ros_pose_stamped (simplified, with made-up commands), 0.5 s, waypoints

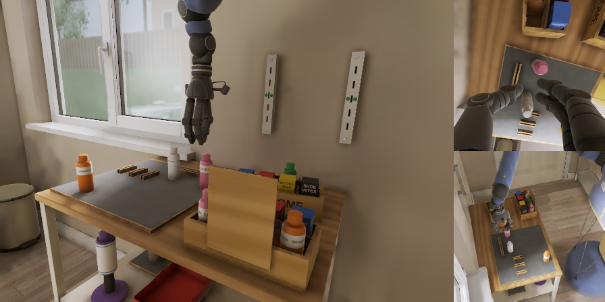R 790 -82 159, -4 -1 -100, -98 -20 4, 25, tips 0 -24 177, 15 23 178, -15 23 178. Base. Camera 178 -525 300, 85 48 -24, 50 -87 4
pose: {position: {x: 0.7899, y: -0.0822, z: 0.1587}, orientation: {x: 0.775, y: -0.632, z: -0.013, w: 0.018}}
gripper: {position: 0.0248}
thumb: {thumb_x: 0.0000, thumb_y: -0.0243, thumb_z: 0.1770}
index: {index_x: 0.0152, index_y: 0.0231, index_z: 0.1781}
middle: {middle_x: -0.0152, middle_y: 0.0229, middle_z: 0.1779}
base: {forward: 0.0000, left: 0.0000, turn_left: 0.000}

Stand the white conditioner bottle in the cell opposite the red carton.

pose: {position: {x: 0.7735, y: 0.0038, z: 0.1481}, orientation: {x: 0.775, y: -0.632, z: -0.011, w: 0.014}}
gripper: {position: 0.0252}
thumb: {thumb_x: 0.0000, thumb_y: -0.0249, thumb_z: 0.1770}
index: {index_x: 0.0152, index_y: 0.0232, index_z: 0.1781}
middle: {middle_x: -0.0152, middle_y: 0.0236, middle_z: 0.1778}
